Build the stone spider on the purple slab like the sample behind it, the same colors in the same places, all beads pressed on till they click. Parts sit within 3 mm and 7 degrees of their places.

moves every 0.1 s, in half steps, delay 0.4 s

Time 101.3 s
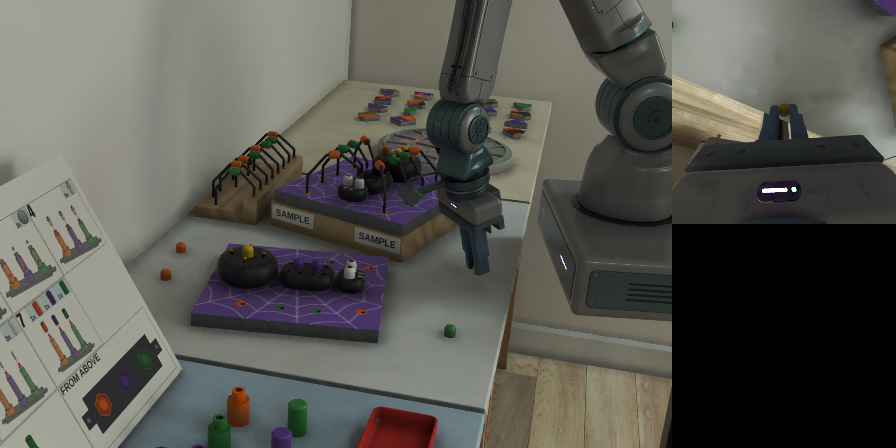C522 R557649583524596510460500592015e566511601

R359474488500504500500
R358474487501504502500
R358474487499506503500
R359472484499504503500
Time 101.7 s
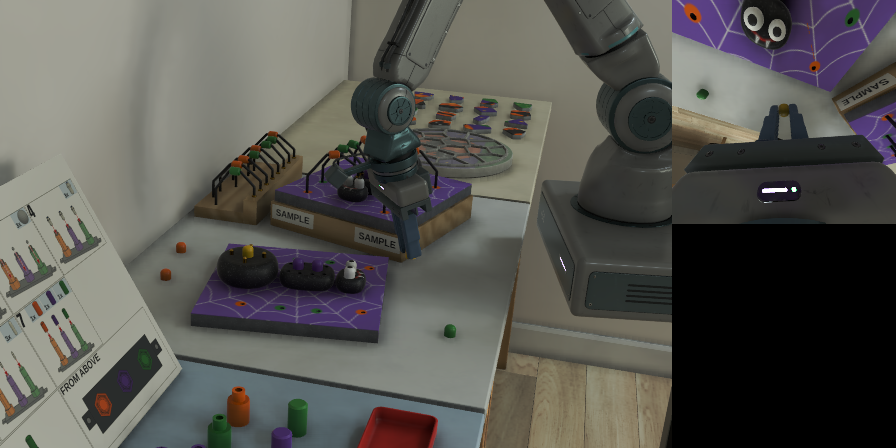C522 R531643581525596509464500593015e559516605

R360474486500504500500
R367478486500504500500
R380486488501504502500
R410506490499504503500
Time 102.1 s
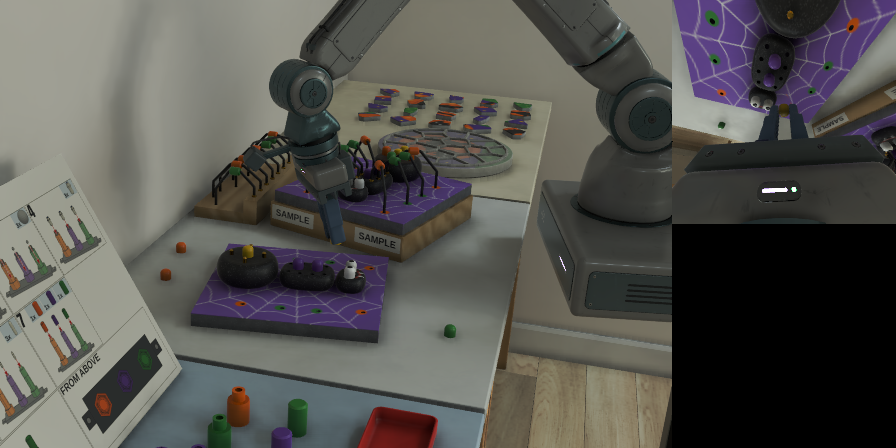C522 R502638578526596509467500594015e548526604

R442526493
R471532498
R488524500
R497514499
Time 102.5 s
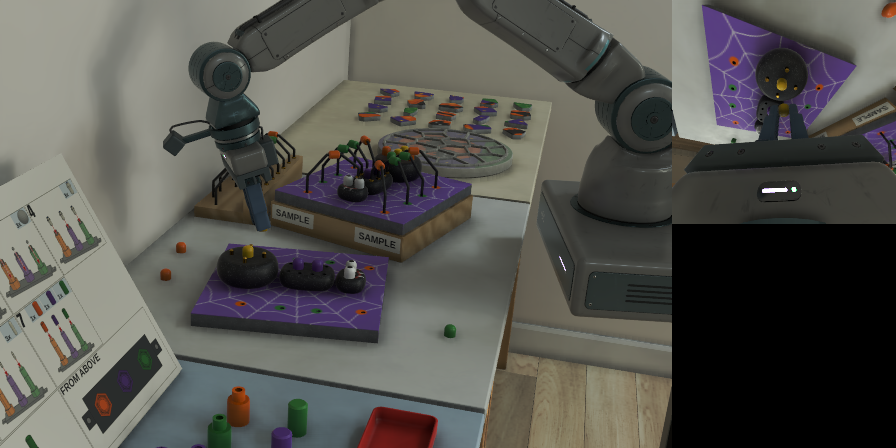C522 R476634575526596508469501595015e536543600

R500508500
R500504500
hold
hold
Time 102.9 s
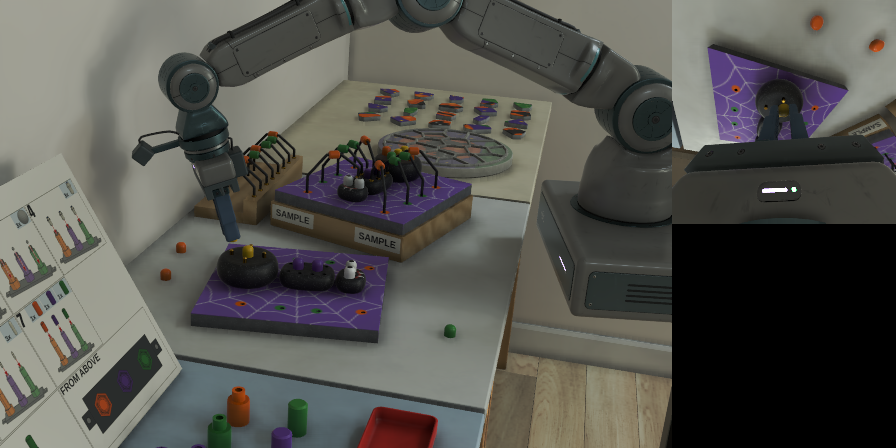C522 R468639574526596507470501596015e531552598

R500504500
R500508500
R500512500
R500512500
R500512500
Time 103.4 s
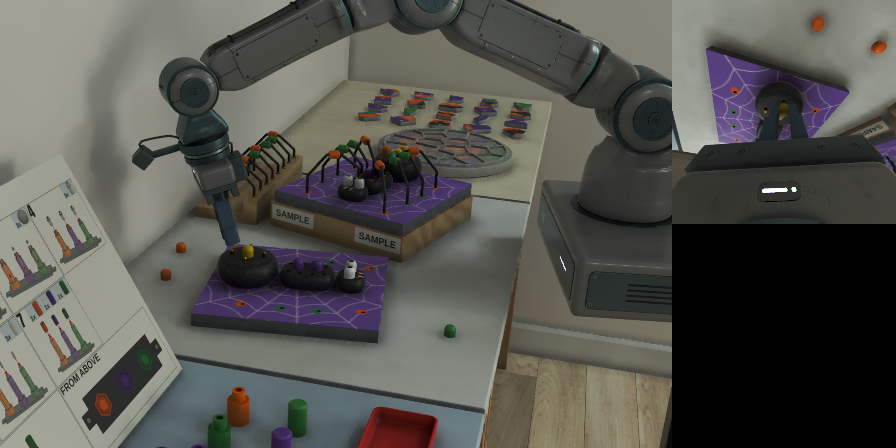C522 R468640574526596507470501596015e531553598

R500514500
hold
hold
hold
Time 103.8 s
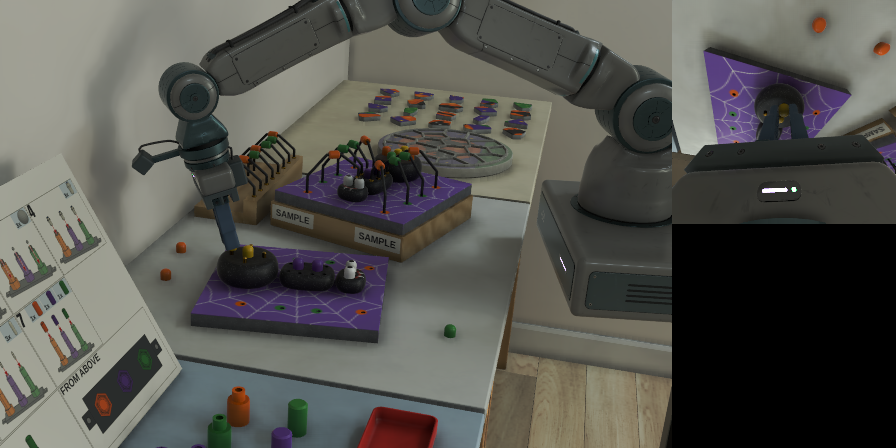C522 R468642574526596507470501596015e530554598

R500502500
hold
R500502500500500500510
R500502500500500500506
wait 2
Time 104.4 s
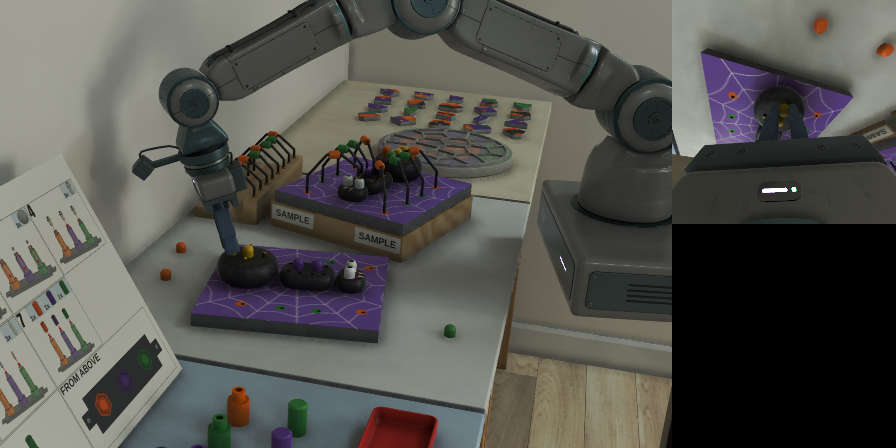C522 R468643574526596507470501596015e530555598

R500490500
R500476500
R500472500496500514500e520454519
R500484500489500538500e543410536
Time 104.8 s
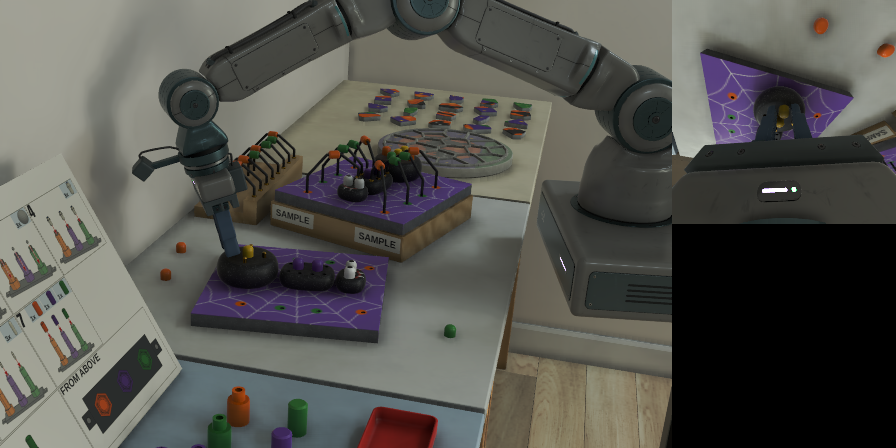C522 R468644574526596507470501596021e530555598

R502496504486500549479e553398539
R504498500491500533500
hold
R497502499
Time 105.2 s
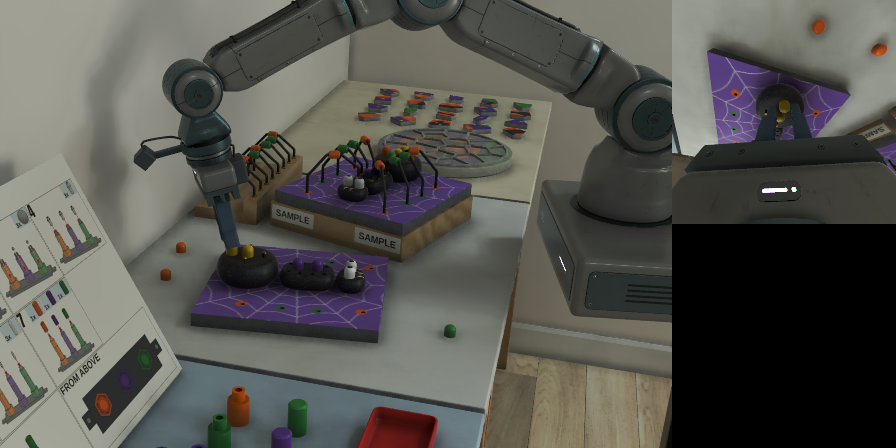C522 R468640574520598506470500595021e531551599

R499506503
R501514502
R500526500
R499532498
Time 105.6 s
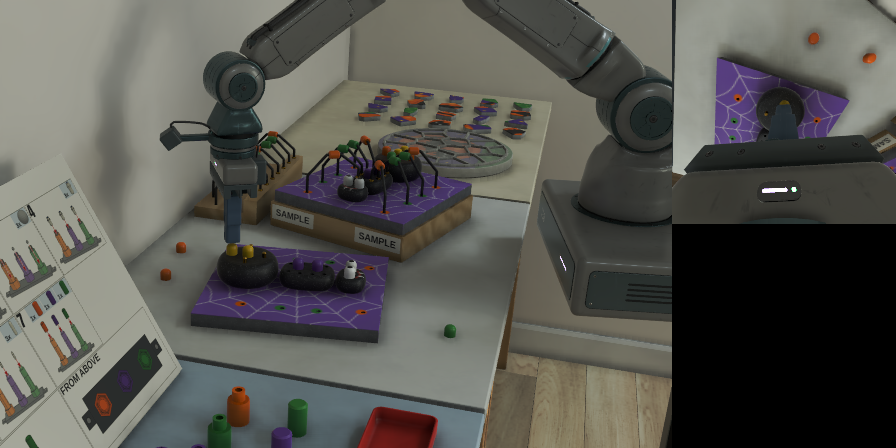C522 R468640574501600500470500595000e539538603

R500536500500500500500
hold
R502538499
hold
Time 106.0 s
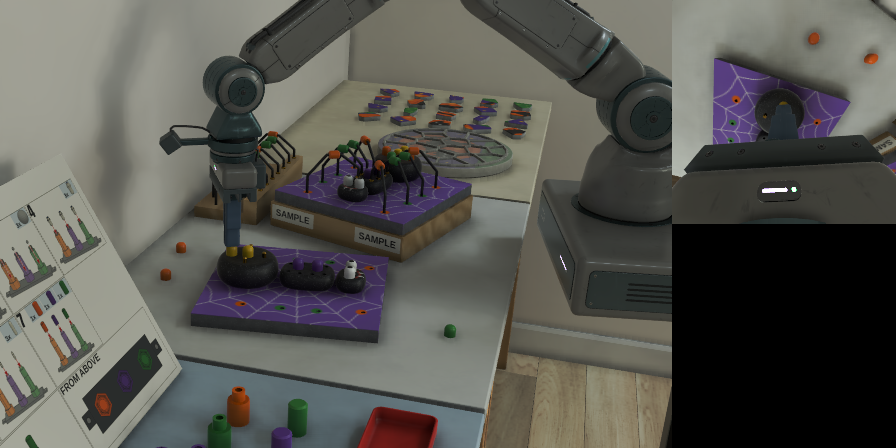C522 R468642574500600500470500596000e538539603

hold
R502516499
R502498499
R511482496
R525470491
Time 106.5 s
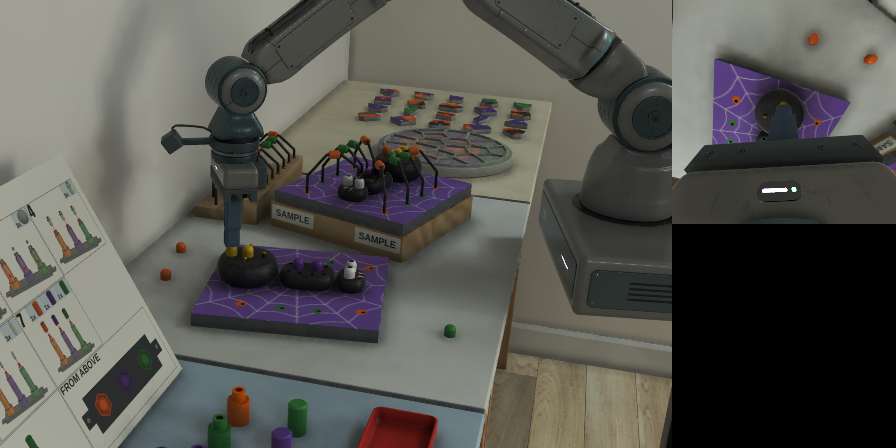C522 R468642574499600500470500596000e538539603

R553476480
R581494469
R609508458
R624510455500502500526
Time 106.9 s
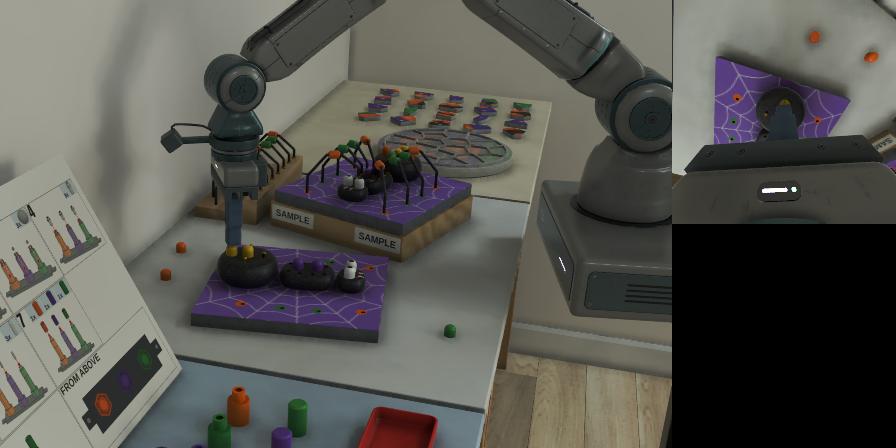C522 R469640574501600500470500596000e539538603

R630514454
R630514454e549456478
R631516451
R629516452
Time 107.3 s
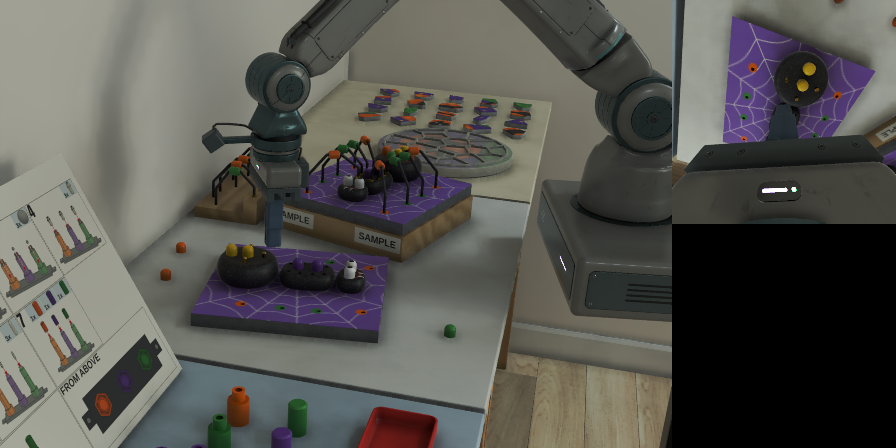C522 R487639567500600500470500596000e547528601

R629516452
R627514453
R620514457499502498500
R604516461
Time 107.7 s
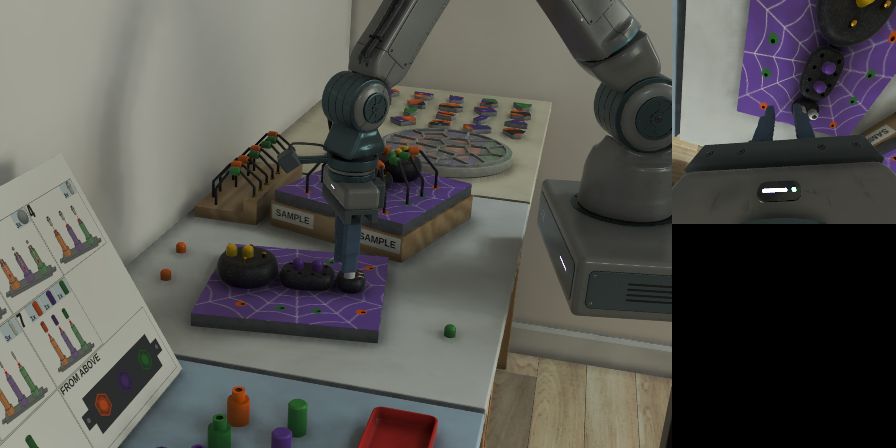C522 R513642558500600500471500596026e557518596

R578524471
R549530482
R525530491
R508524498
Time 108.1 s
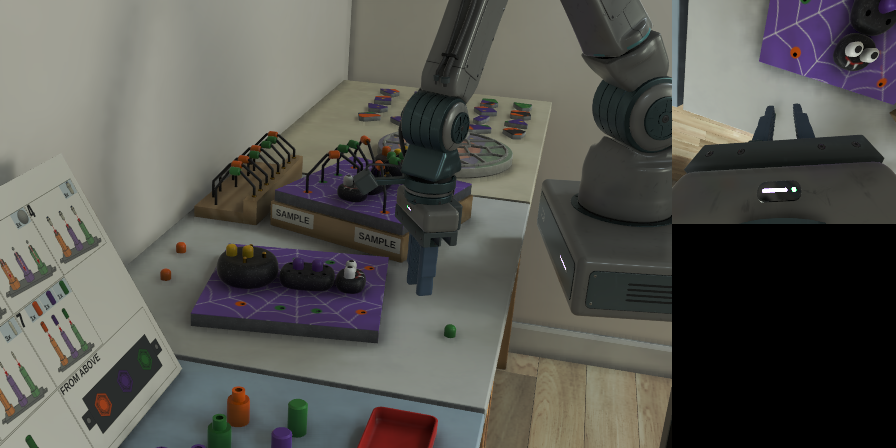C522 R537645549500600500472500596026e567513588

R501514502
R500508500
hold
hold
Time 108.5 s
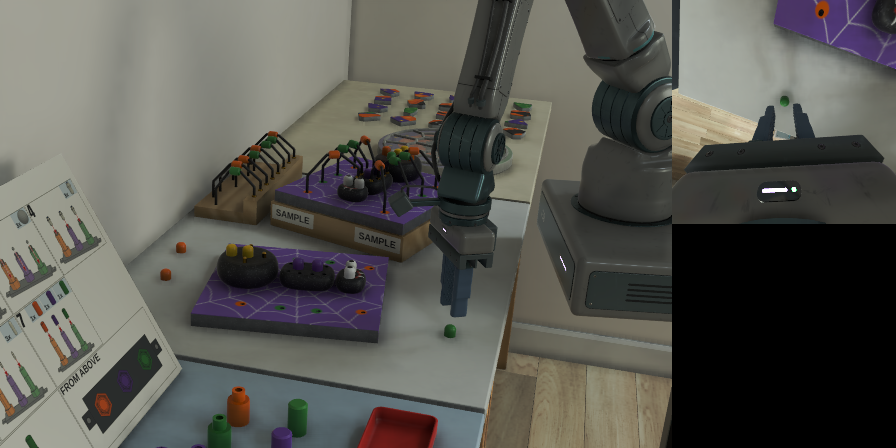C522 R546650546501600500472500596026e569513581

hold
R498512501
R498522501
R498530501
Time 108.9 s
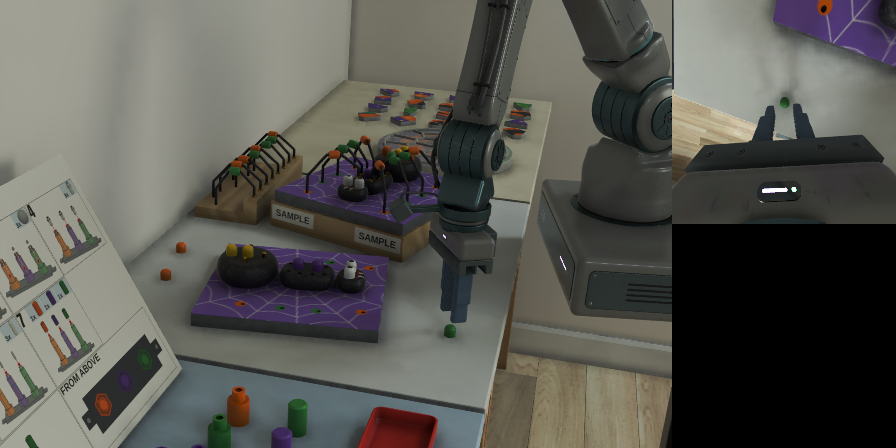C522 R546651546501600500472500596026e568514580

R500530500
R500522500
R500514500
hold
hold
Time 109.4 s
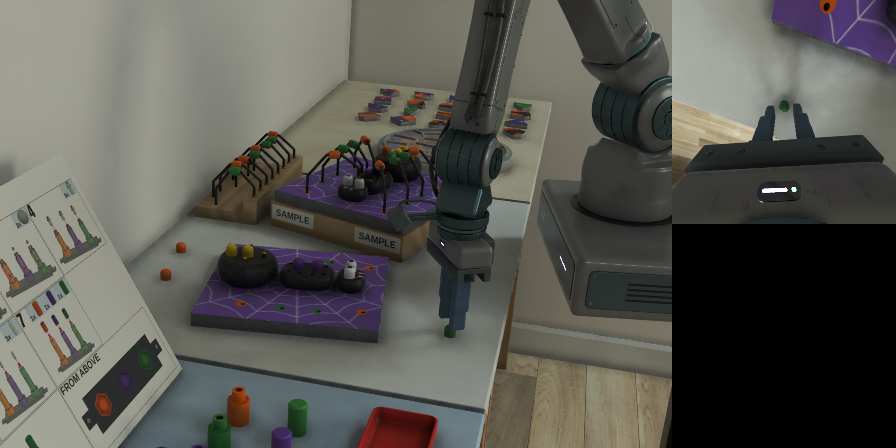C522 R546655546501600500472500596026e566517578

hold
R500500500500500500474
hold
hold
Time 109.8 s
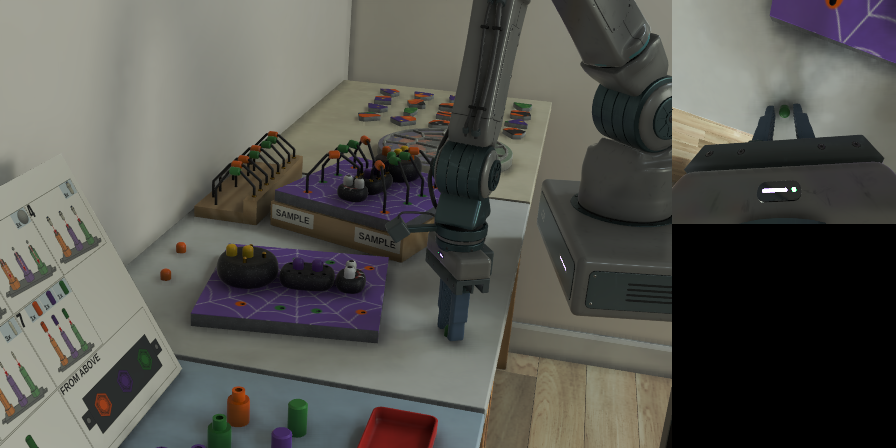C522 R546658546501600500472500596026e565519575

hold
hold
hold
R498482501
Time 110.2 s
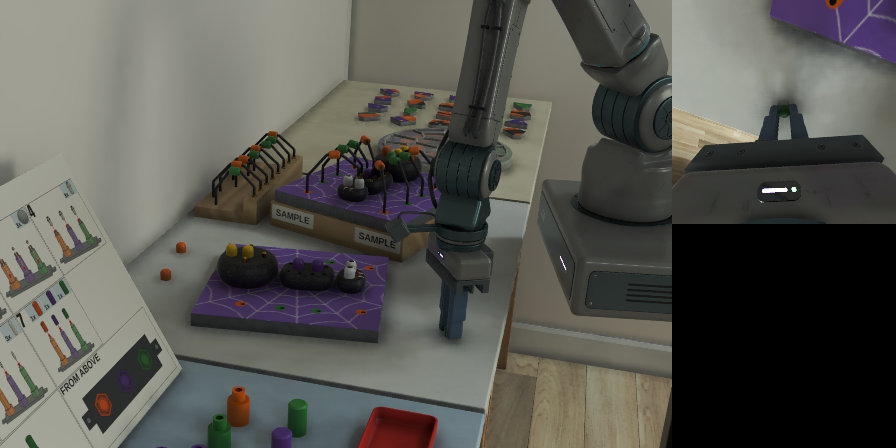C522 R546658546501600500472500596015e565519575

R493464504
R474444512
R451438522
R418444534
R396458543
R383470548
R380476552500498500500
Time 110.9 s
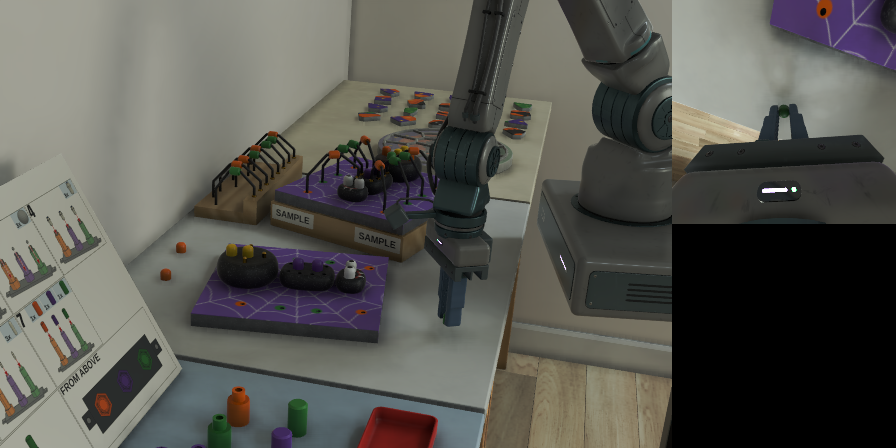C522 R544652547501600500472500596015e567515580

R380478552e455526547
R379478550
R379478550
R383478548
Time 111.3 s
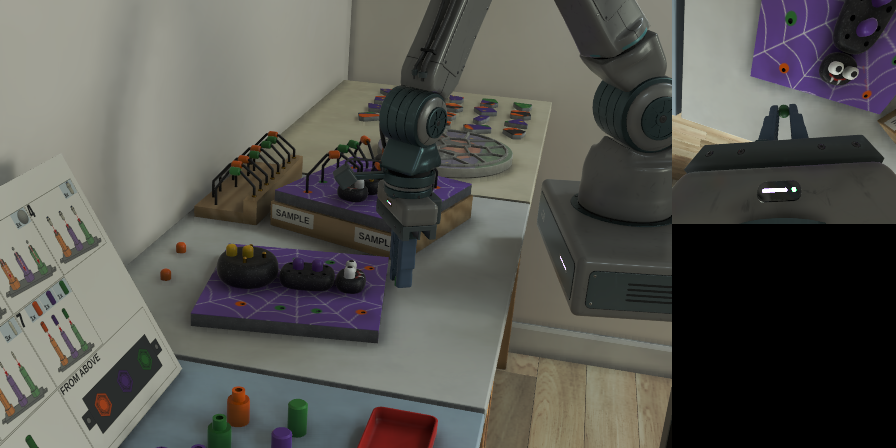C522 R525643555501600500472500596015e563514592

R393482545
R408488539
R433504528
R458518519
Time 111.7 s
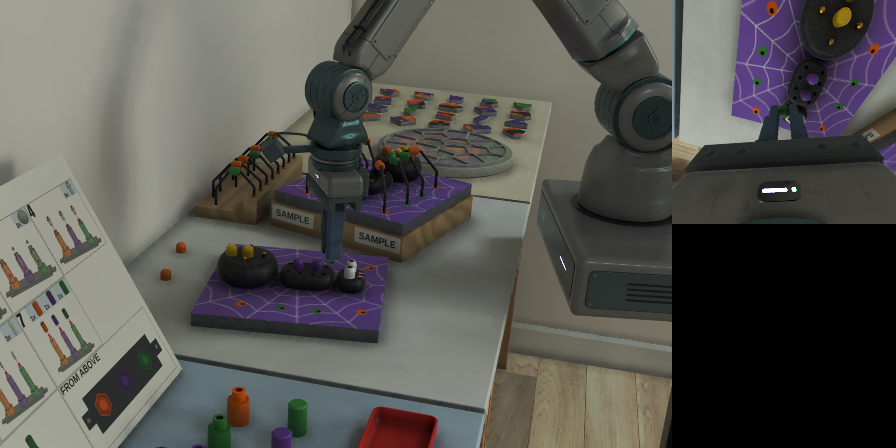C522 R501639564501600500471501596015e555520600

R480522509
R493518504
R500512500
R502508499
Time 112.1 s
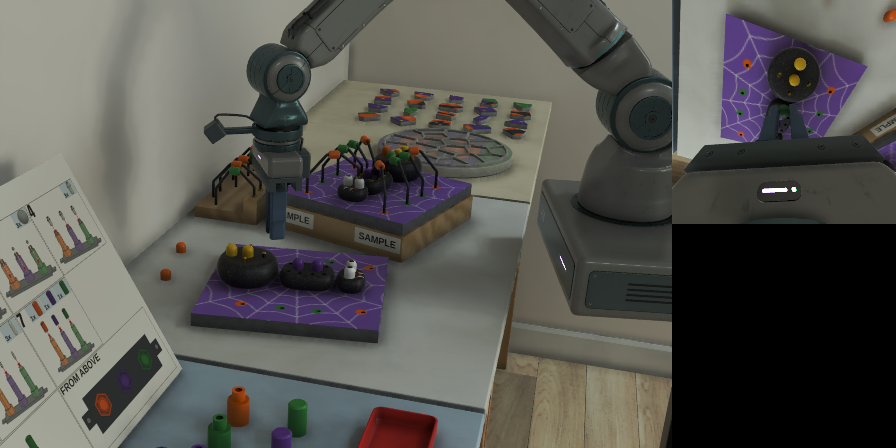C522 R483636572501600500471501596015e547527604

hold
hold
hold
R500504500
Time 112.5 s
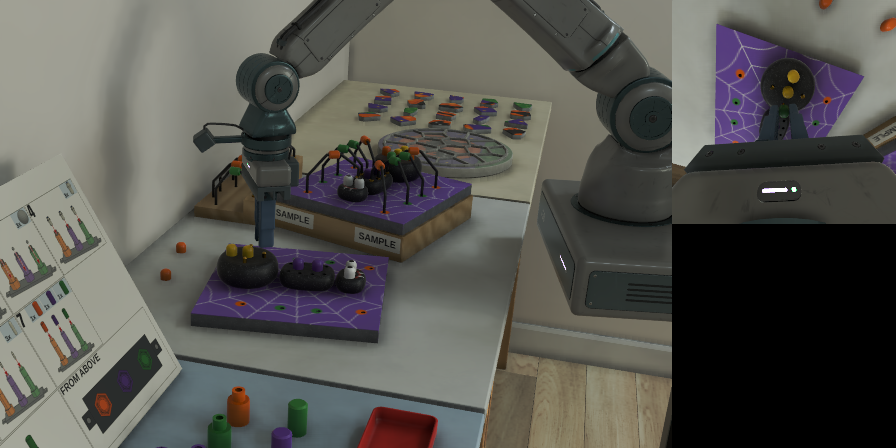C522 R480640573501600500471500596015e544530604

R500508500
R500512500
R502512499
R502514499
R500514500
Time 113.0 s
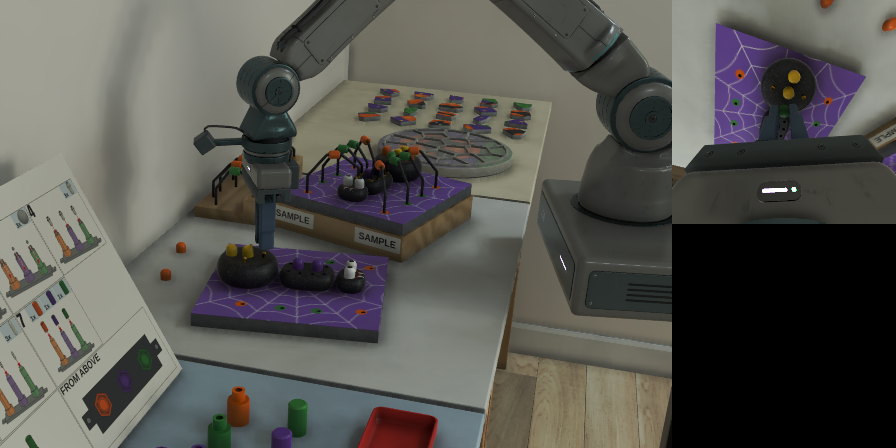C522 R480641573501600500471500596015e544531604

hold
hold
R500502500
hold
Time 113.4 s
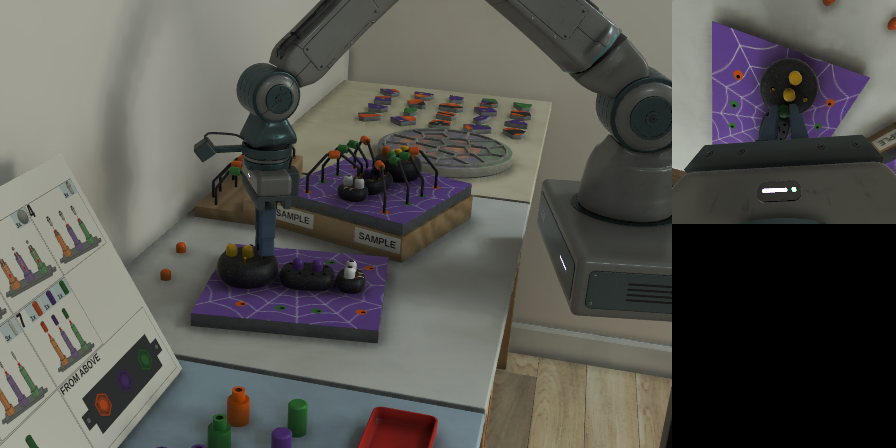C522 R480644573501600500471500596015e543532604

hold
R500502500500498500510
R500502500500498500506
R500500500500500500500
hold
R500490500
R500474500
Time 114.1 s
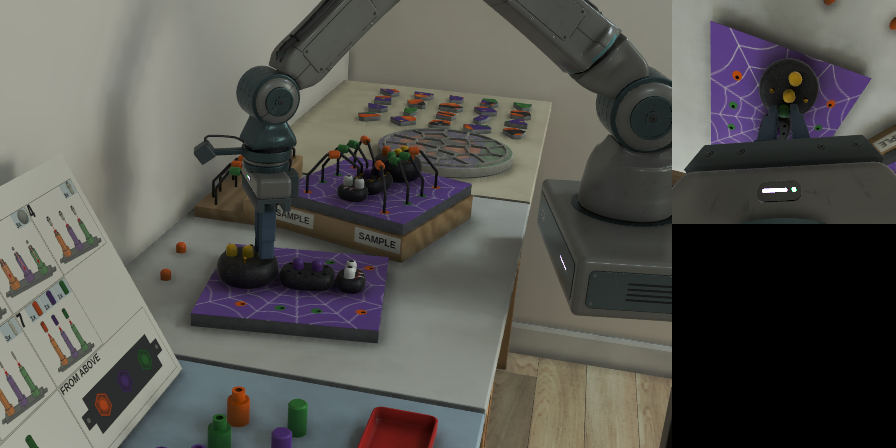C522 R480644573501600500471500596025e543532604

R500468500
hold
R500496500500500500479
R500502500
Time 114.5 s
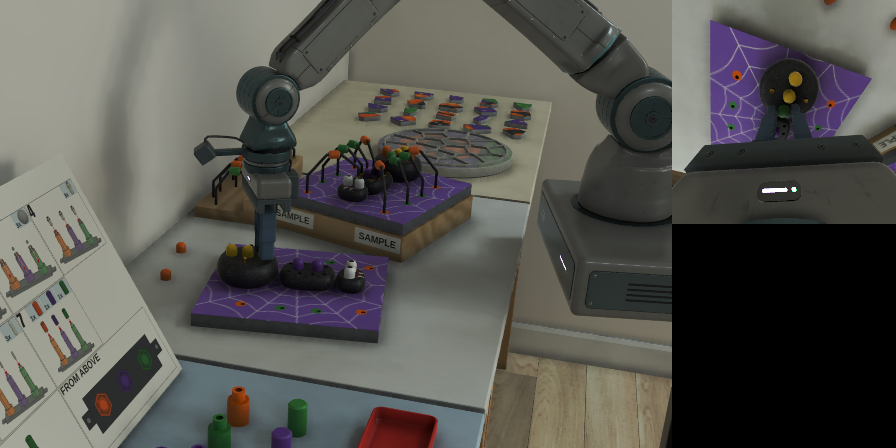C522 R480644573501600500471500596021e543532604

hold
hold
R500506500
R500518500
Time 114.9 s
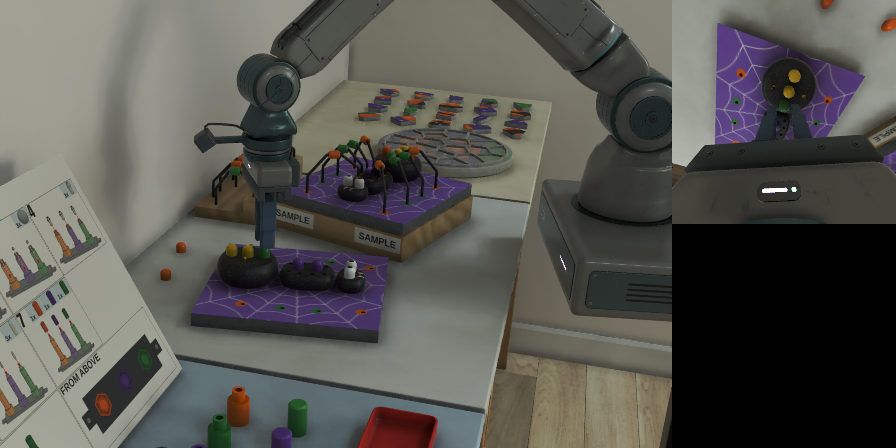C522 R480640573501600500471500596009e544530604

R500528500
R500532500
R500536500
R500538500
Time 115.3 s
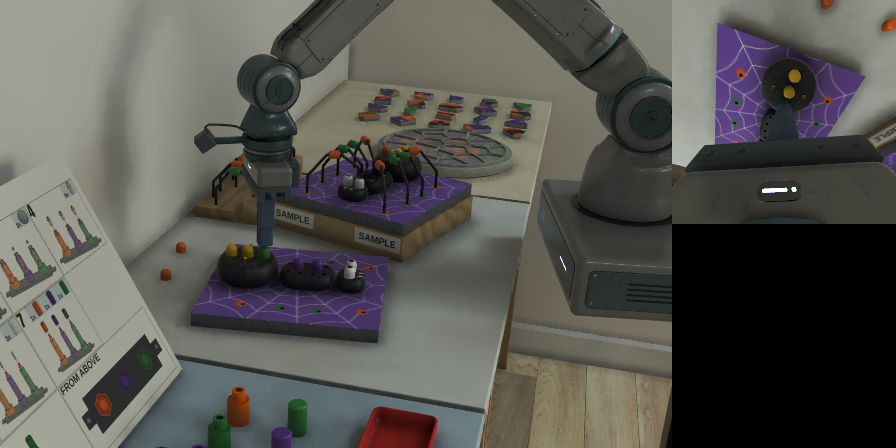C522 R480640573501600500471500596000e544530604

hold
hold
R500516500
R498498501501502497500
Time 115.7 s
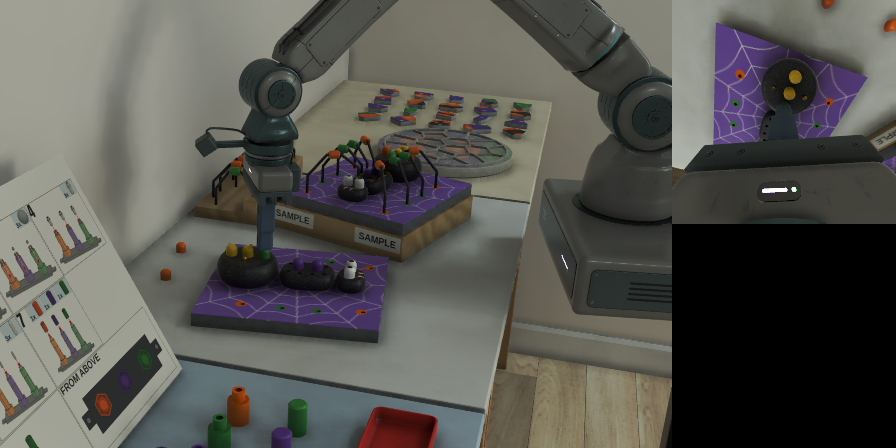C522 R480642573500600500471500596000e544531604

R490482503500506500500
R476470506499512503500
R445474512500528504500
R414490518498544505500
R387506523499556507500e451566490
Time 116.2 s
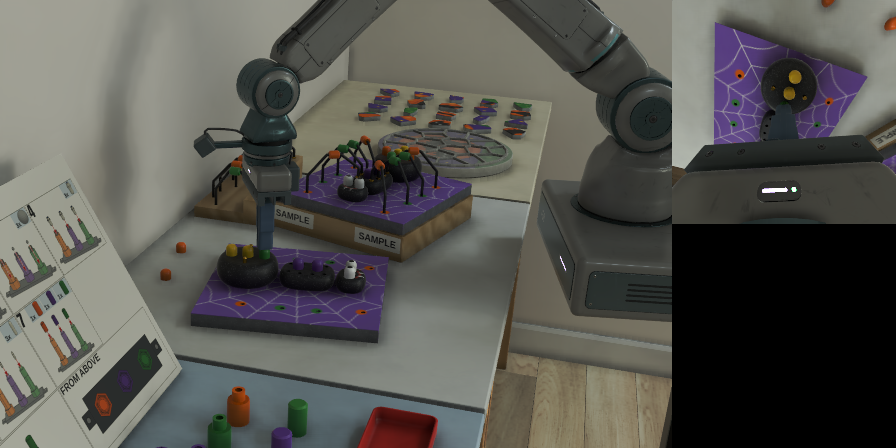C522 R480641573501600500472500596000e544531604

R377512526500562509526
R385526527502560508500
R400542521502552508500
R433554514501534506500
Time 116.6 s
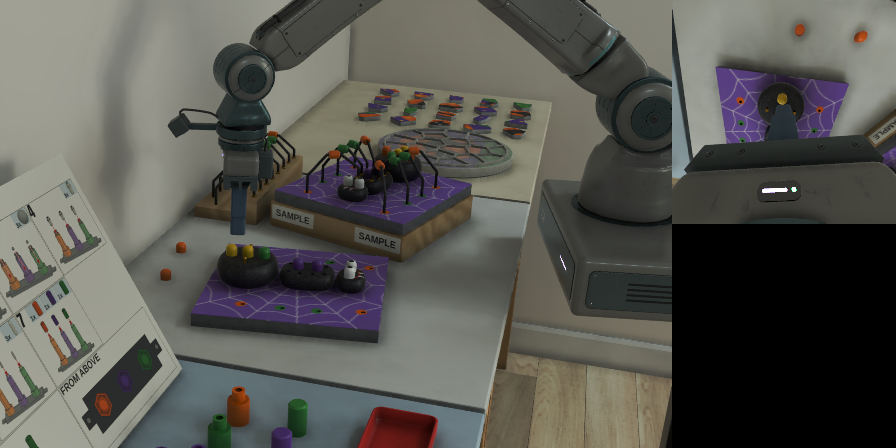C522 R467638575498600500493500600000e542534603

R464554509500518504500
R488542502
R496528500
R500516500
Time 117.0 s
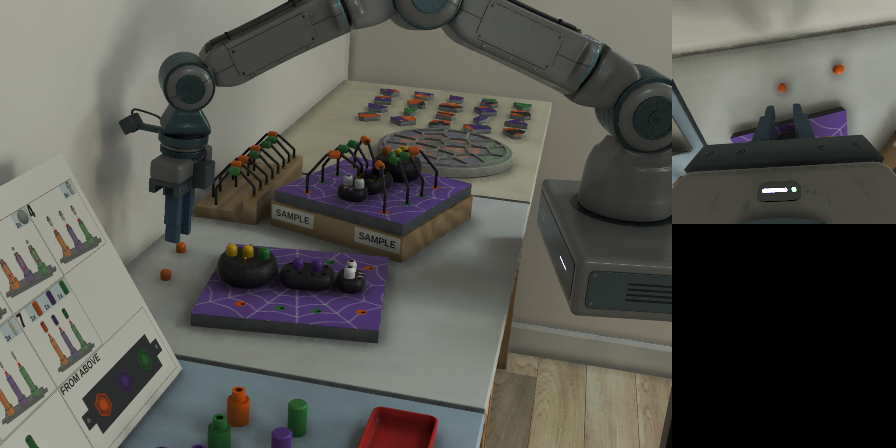C522 R446644580494600503532499595026e531552599

R501510502
hold
R500500500500502500500
hold
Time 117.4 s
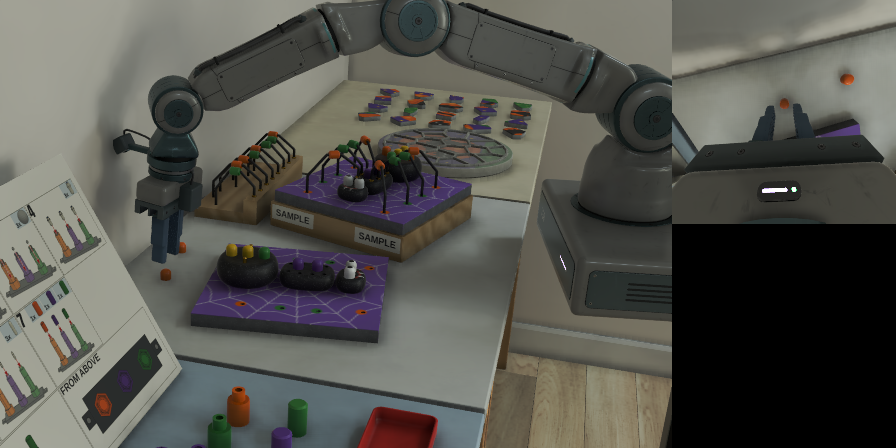C522 R443651581493600503536500593026e528561597

hold
hold
R499512503
R498522501500498500500
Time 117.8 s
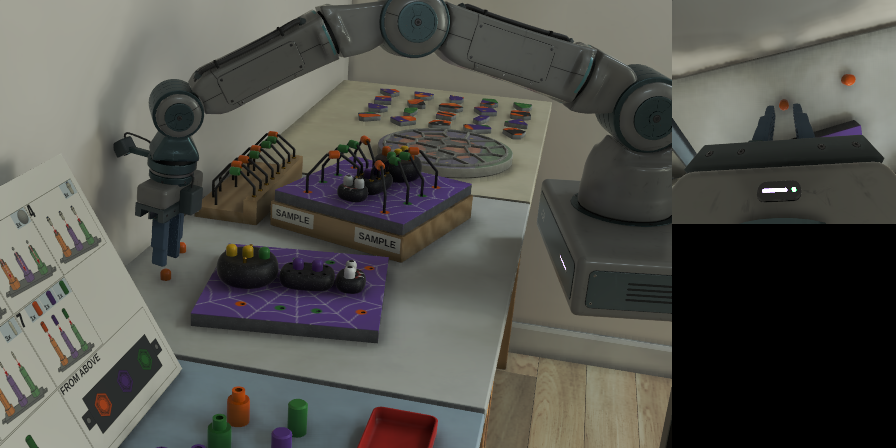C522 R443652581493600503536500593026e527562597

R498530501
R500528500
R500522500
R500514500
hold
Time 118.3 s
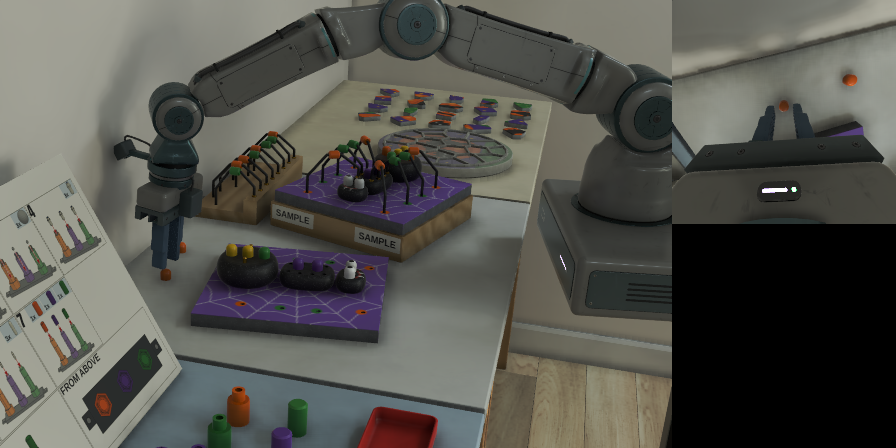C522 R443654581493600503536500593026e527563597

hold
hold
R500500500500500500474
hold
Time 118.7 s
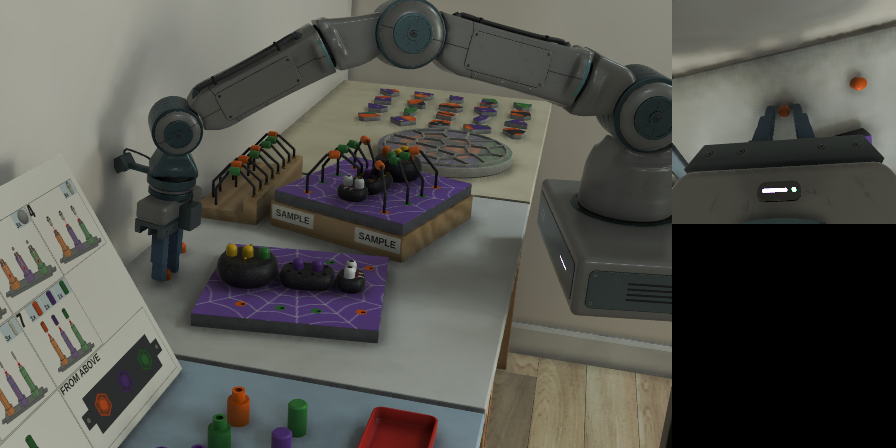C522 R443658581493600503536500593026e526566597

hold
hold
hold
hold
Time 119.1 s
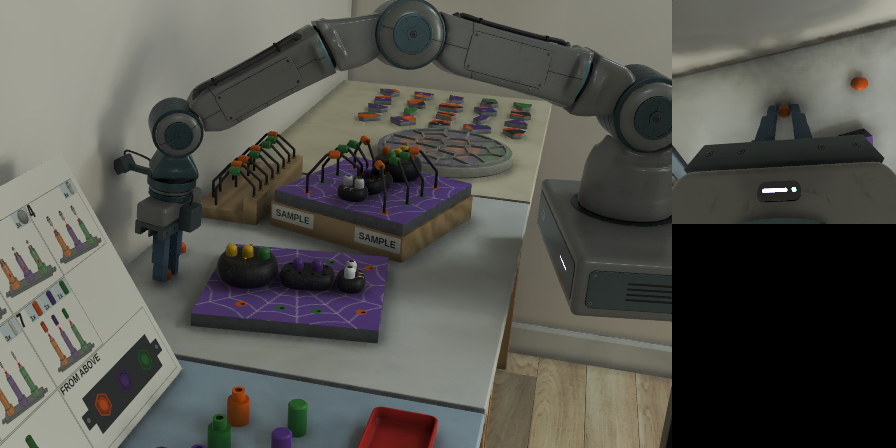C522 R443659581493600503536500593015e526566597

R501482502
R505460502500504500500
R521438500500514500500
R538430498500526500500
R560432497500542500500
R578440496500554500500
R589450497499560498500
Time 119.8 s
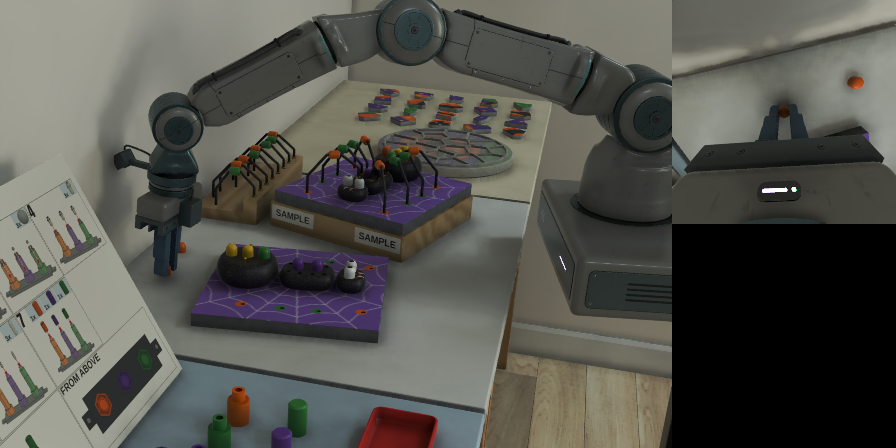C522 R443655581493600503536500593015e527563597

R591456496499560498500
R585466497501558497500
R573478496502552499500
R553502496502538499500
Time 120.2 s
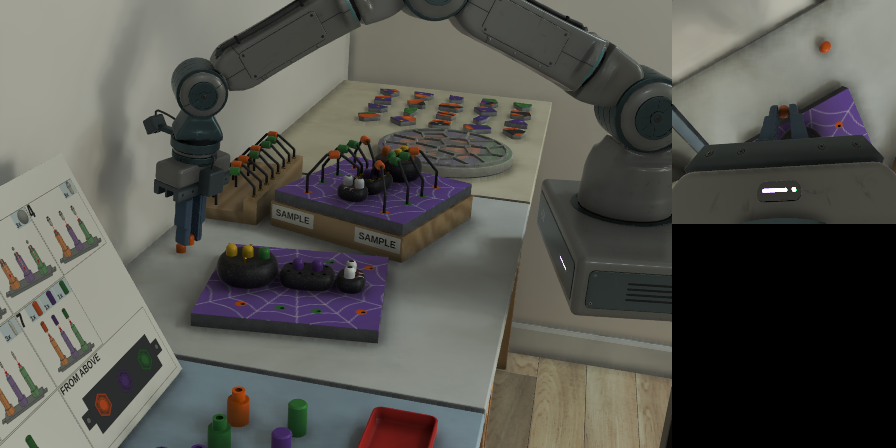C522 R454642581493600505559500580015e535545596

R531522499500522500500e508492498
R514528501499510498500e495506503
R504522500
R502514499
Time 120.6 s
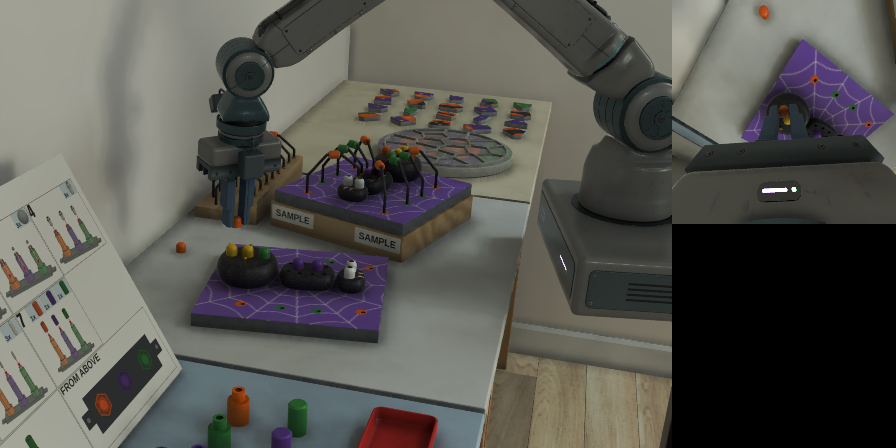C522 R470635580496600508586499551015e546530592

R500508500
hold
hold
R500500500
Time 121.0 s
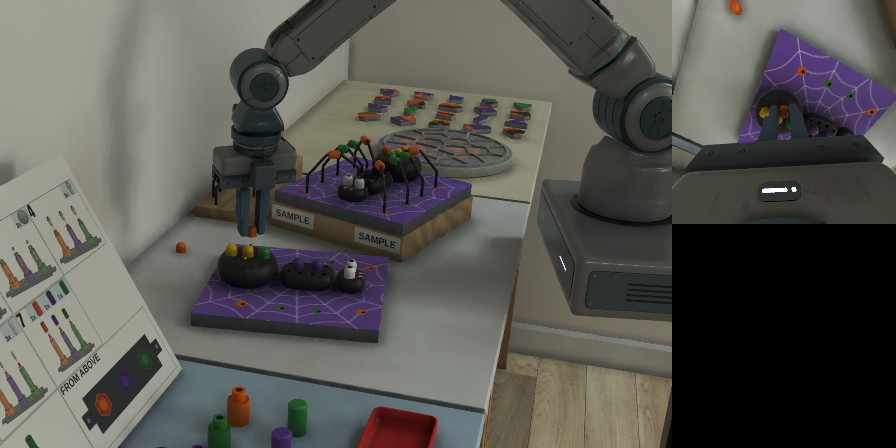C522 R475639580497600508591499542015e546530591

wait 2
R500504500
R500508500
R500512500
R500512500
R500512500
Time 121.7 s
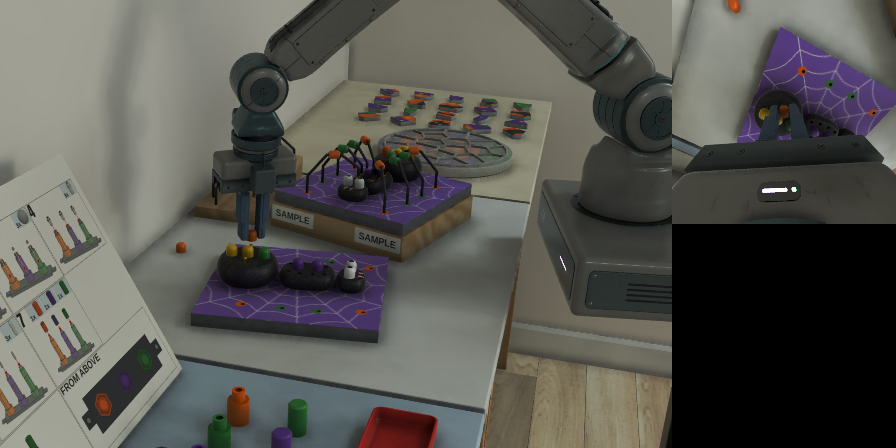C522 R475640580498600508591499542015e546530591

R501514502
hold
hold
R500502500
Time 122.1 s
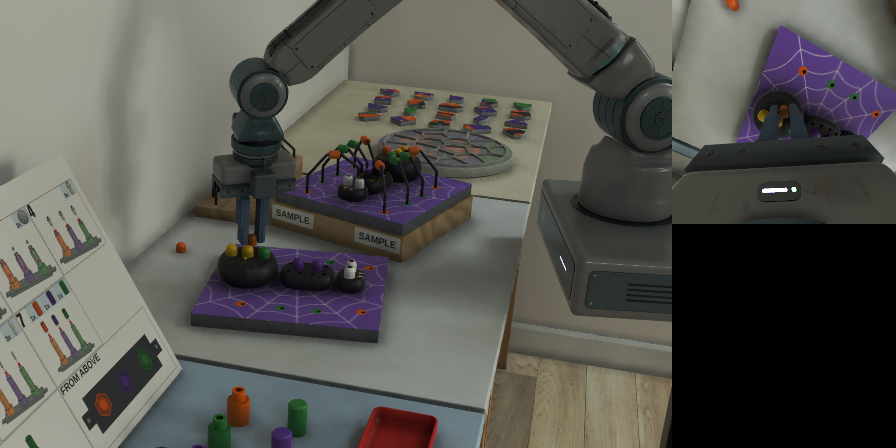C522 R475642580497600508591499542015e545531591

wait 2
R500500500500500500510
R500500500500500500506
hold
R500500500
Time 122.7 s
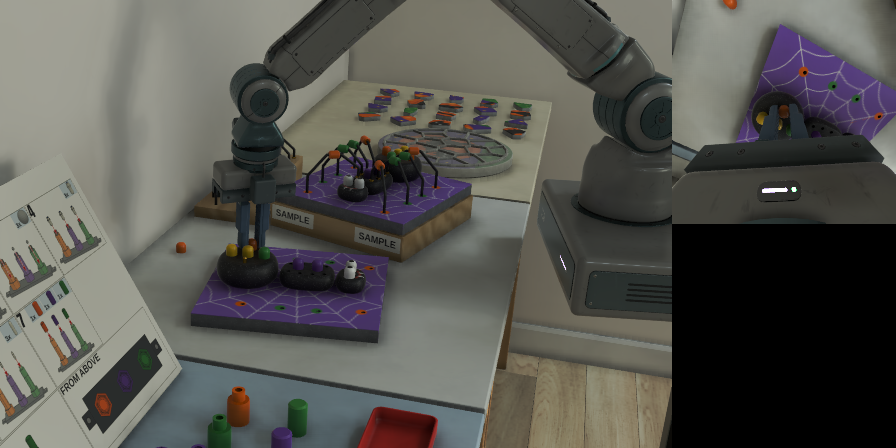C522 R475644580497600508591499542015e545532590

R500492500
R500476500
R500470500495500498500
R502480499488500495500
R500496500485500494479
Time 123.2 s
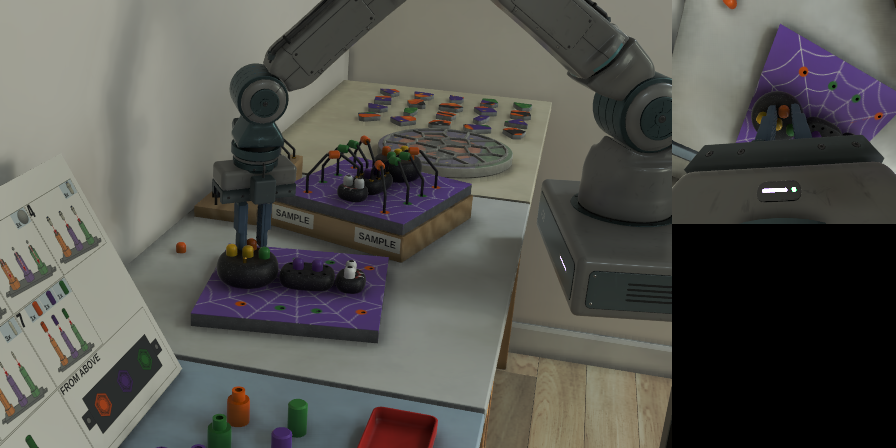C522 R475644580497600508591499542021e545532590

hold
hold
hold
R500506500
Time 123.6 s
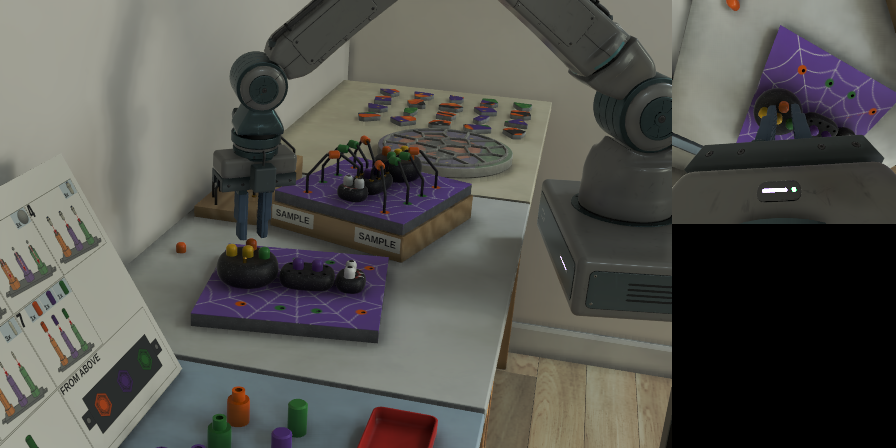C522 R475640580499600505591499542021e546530593

R500518500
R500528500499500498500
R500532500
R500536500
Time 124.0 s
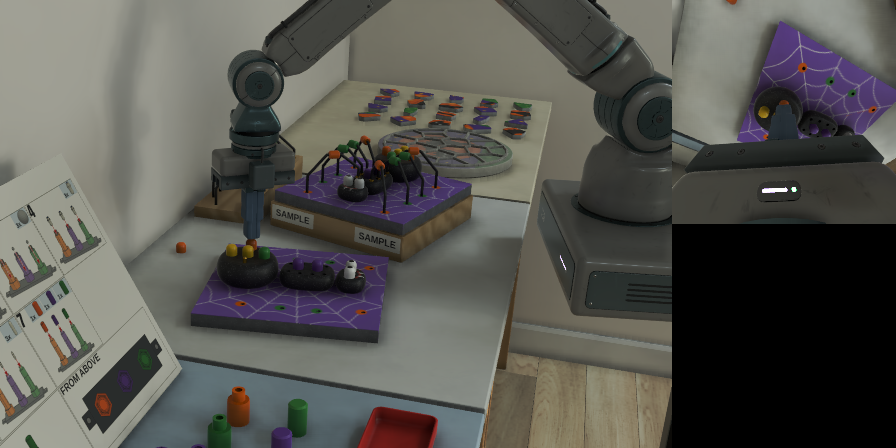C522 R475640579500600501591499542000e545531595

R500538500
hold
hold
R500518500
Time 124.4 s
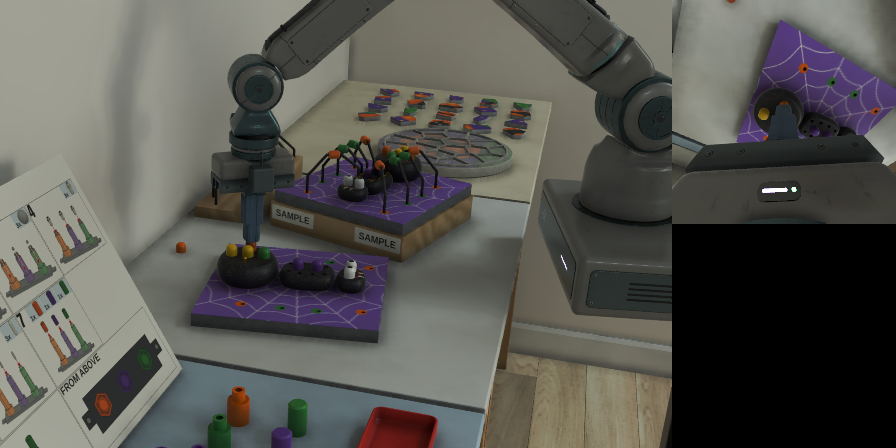C522 R475642579500600500591500542000e544532595

R501498502
R496484505502496499500
R487474514501490502500
R469480531504476503500
R452498549506464503500
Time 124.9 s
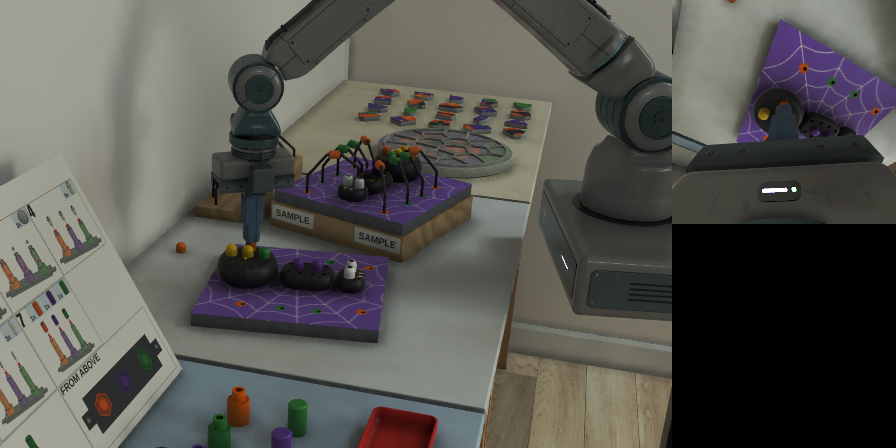C522 R475642579500600500591500542000e544532595

R433516562508452507500
R425522571509446509526
R422524575510442510500
R421524573508444511500
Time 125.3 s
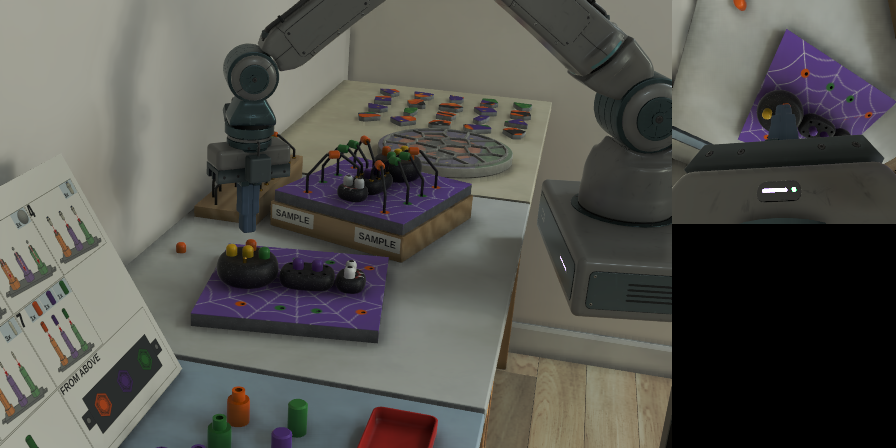C522 R472638582500600501587499549000e544531596

R430526564506450511500
R440526553505458509500
R459530538504470507500
R478532521503482505500
